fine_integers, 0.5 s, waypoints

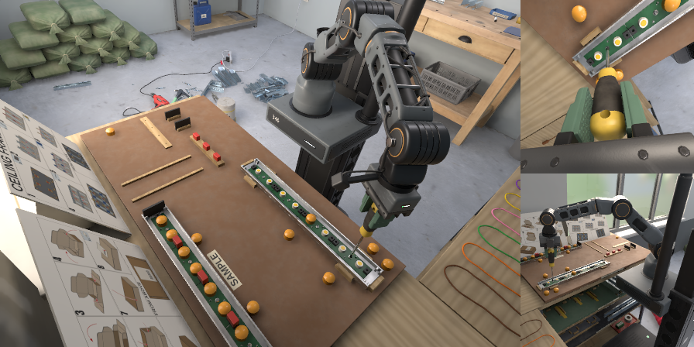R 396 467 204, 0 0 -100, -44 -90 0, 31. Base. Camera 850 581 680, -50 -50 -71, -77 64 9
39580,46719,20412,-30582,7150,-8,3082,0,0,0

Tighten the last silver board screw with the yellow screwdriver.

39598,46716,20497,-30737,6392,11,2882,-1,0,1
